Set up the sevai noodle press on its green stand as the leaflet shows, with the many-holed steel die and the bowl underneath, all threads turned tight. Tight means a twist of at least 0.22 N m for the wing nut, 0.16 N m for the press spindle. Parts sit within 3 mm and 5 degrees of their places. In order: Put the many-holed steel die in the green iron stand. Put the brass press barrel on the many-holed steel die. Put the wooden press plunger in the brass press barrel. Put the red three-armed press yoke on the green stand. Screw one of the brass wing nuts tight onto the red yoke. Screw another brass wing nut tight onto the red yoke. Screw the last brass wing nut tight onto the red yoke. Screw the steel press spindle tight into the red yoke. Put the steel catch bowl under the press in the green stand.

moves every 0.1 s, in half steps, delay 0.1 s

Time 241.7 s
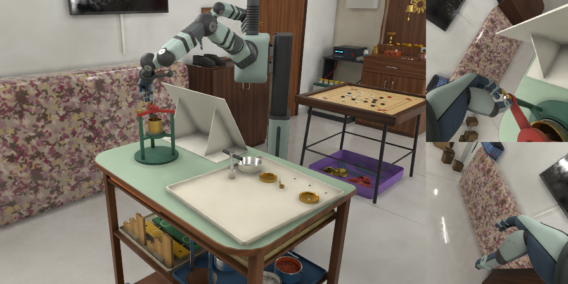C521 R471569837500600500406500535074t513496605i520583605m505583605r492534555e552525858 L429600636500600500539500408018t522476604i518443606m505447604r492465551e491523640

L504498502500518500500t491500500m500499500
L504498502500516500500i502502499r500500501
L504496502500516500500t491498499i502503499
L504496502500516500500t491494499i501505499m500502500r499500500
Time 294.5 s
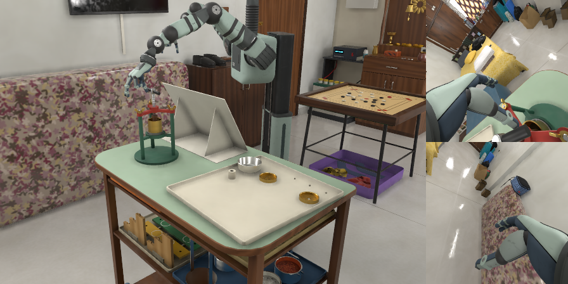C521 R437569792500600500400500494074t513496605i520583605m505583605r492534555e502525844 L423586616500600500568501574081t513506604i520411604m506411606r491466556e498513671

L560500500t501504498e520476516
L556500480t500504498
L546500462t498505498
L532500448t498506498
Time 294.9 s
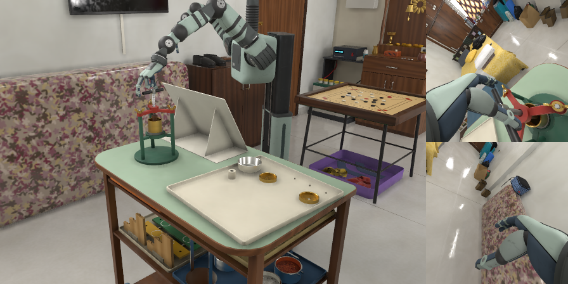C521 R437569792500600500400500494074t513496605i520583605m505583605r492534555e502525844 L434586616500600499567501574081t517510603i520411604m506411606r491466556e502508676

L512500442t496505497
L492502442
L472502452t497499499
L458502464t498496501
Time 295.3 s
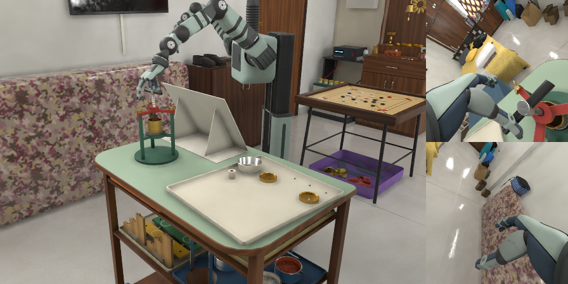C521 R437569792500600500400499494074t513496605i520583605m505583605r492534555e502525844 L435586605500600500567500574081t514518599i520411604m506411606r491466556e502509668

L448502484
L446502502t499496502
L452502524
L462500540t501498501
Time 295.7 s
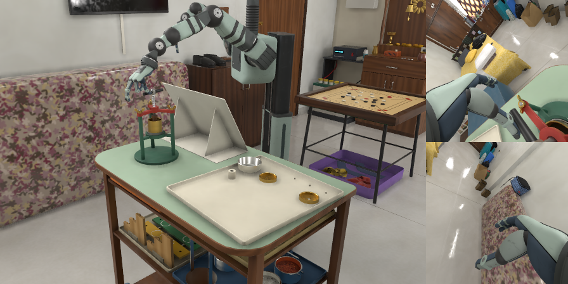C521 R437569792500600500400500494074t513496605i520583605m505583605r492534555e502525844 L424587602500600500567500574081t511515599i520411604m506411606r491466556e498516662

L480498552
L498498558t504500500
L520498554
L536500546t504502500
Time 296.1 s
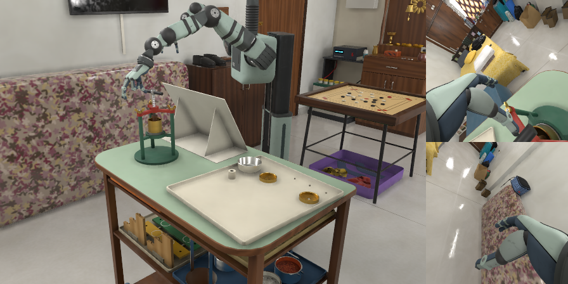C521 R437569792500600500400500494074t513496605i520583605m505583605r492534555e502525844 L420587613500600500568500574081t511512600i520411604m506411606r491466556e496516668

L550500528
L558500512
L554500494
L542500480t498502499
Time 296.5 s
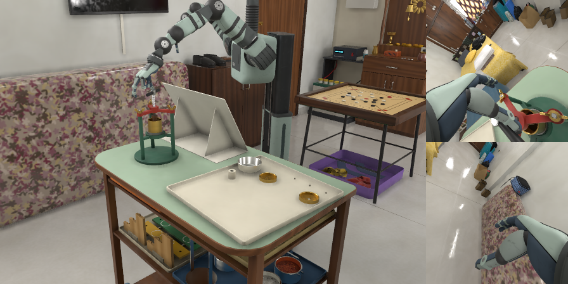C521 R437569792500600500400500494074t513496605i520583605m505583605r492534555e502525844 L430587618500600500567501574081t515513601i520411604m506411606r491466556e500510675

L528500474
L518500478
L510500486t497500499
hold
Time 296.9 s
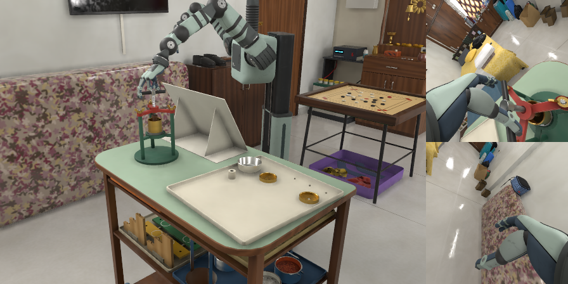C521 R437569792500600500400500494074t513496605i520583605m505583605r492534555e502525844 L435587614500600500567500574081t515515600i520411604m506411606r491466556e503507674

Lt497499500
Lt497499500
hold
Lt497499500e504498486
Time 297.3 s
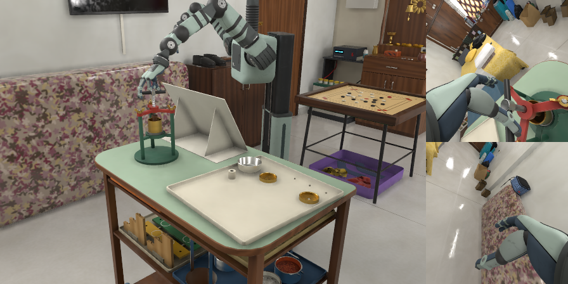C521 R437569792500600500400500494074t513496605i520583605m505583605r492534555e502525844 L435587614500600500567500574081t514515600i520411604m506411606r491466556e503507673

Le516490466
Le524488450
Le524490446
L502498498e524496444
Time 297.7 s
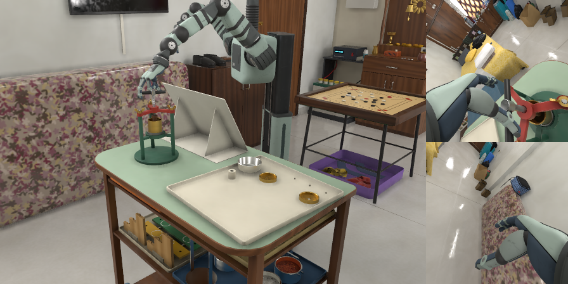C521 R437569792500600500400500494074t513496605i520583605m505583605r492534555e502525844 L435587614500600500567500574081t513514599i520411604m506411606r491466556e506505668

Le522502442
L500498500500502500500e522508442
Lt498497502i500502501e518512442
L504498500t500495504i500506501m500504500e514510458
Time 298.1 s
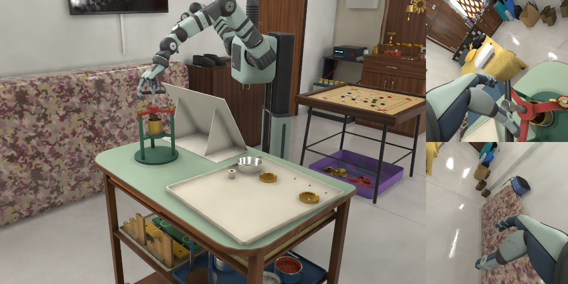C521 R437569792500600500400500494074t513496605i520583605m505583605r492534555e502525844 L435587614500600500567500574081t512514599i520411604m506411606r491466556e511505656

L506498504t501495504i500509501m500507500
L506500508i500511500m500510500
L506500510m500511500
L506500510t500497501i500496499m499500500
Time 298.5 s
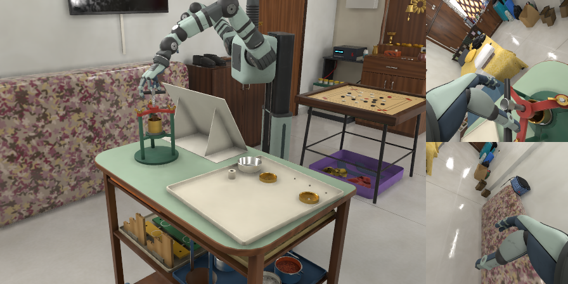C521 R437569792500600500400500494074t513496605i520583605m505583605r492534555e502525844 L436587615500600500567500574075t513509604i520423606m506419606r491466556e513506651

L508498508t500489503i500498501m500502500r500500499
L508498508t500499500i500503500m500502500r501500500
L508498508t500499500i500504500r501500500
L506500510t500498499m500504500r500500501
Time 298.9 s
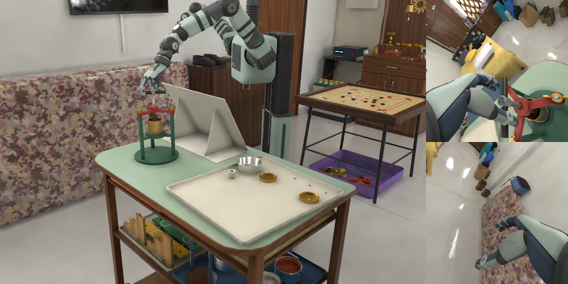C521 R437569792500600500400500494074t513496605i520583605m505583605r492534555e502525844 L437587616500600500567500574068t513504605i520424606m505423606r492466555e514505652

L506500510t500493500i500502500
L506498506500510502500t500492500i500499500m500500499
L504498502500524502500t500492501i499505500m500505499r500500499
L502500498500544500500t500501500i500500499m500501500r500500499
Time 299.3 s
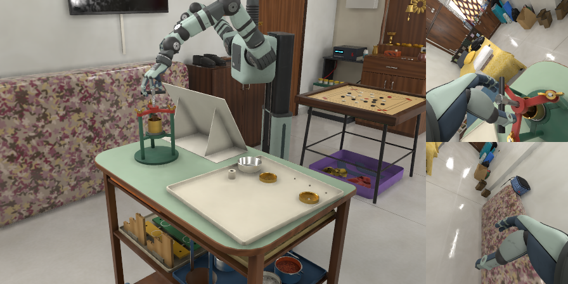C521 R437569792500600500400500494074t513496605i520583605m505583605r492534555e502525844 L437587618500600500571500570060t513497605i520425606m505425605r492466556e515504652

L502500498500564500500t500499499i500501499
L500498498500576500500t500497500i500501500m500502500
L500498498500578502500t500486499i500506500m500507499r500500498
L500496500500570502500t500499500i501500500m500499500r500500501
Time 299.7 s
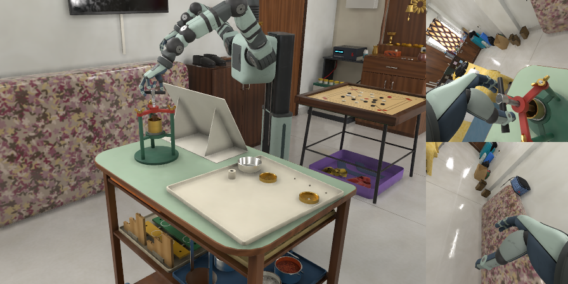C521 R437569792500600500400500494074t513496605i520583605m505583605r492534555e502525844 L437587618500600500595500532054t513495605i519427605m505428605r492466555e521505644

L500498500500558500500t499502499r500500501
L500498500500546500500t498505499
L500498500500538500500t497504499i500498500
L502498500500532500500t496503500
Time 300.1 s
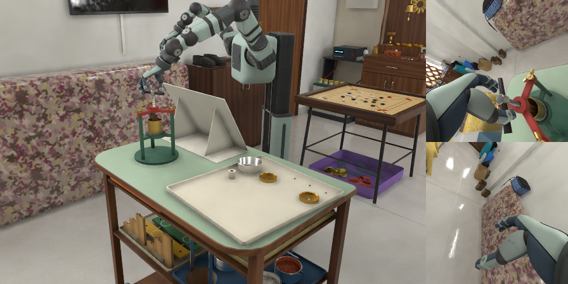C521 R437569792500600500400500494074t513496605i520583605m505583605r492534555e502525844 L436587618500600500600500493055t515494604i520427605m505427605r492466555e523509637

L502498500500530500500
L502498500502524500500t494501500i502499500
L502498498502518500500t493501500
L502498498500512500500i502500501
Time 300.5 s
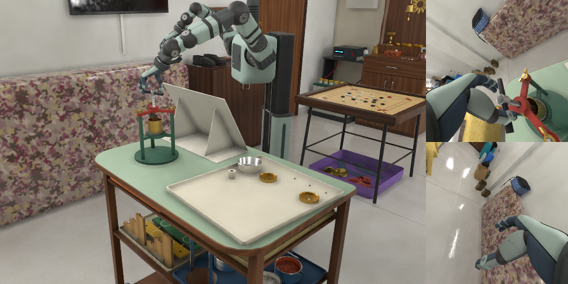C521 R437569792500600500400500494074t513496605i520583605m505583605r492534555e502525844 L436587618500600500597500475057t516496605i519426605m505427605r492466555e522512634

L502498500500510500500t492500500i502500501
L502498500500510502500t491500499
L502500498500512502500t495495500i501502500m500502500
L502500498500512500500t497487499i500506499m500506499r500500498
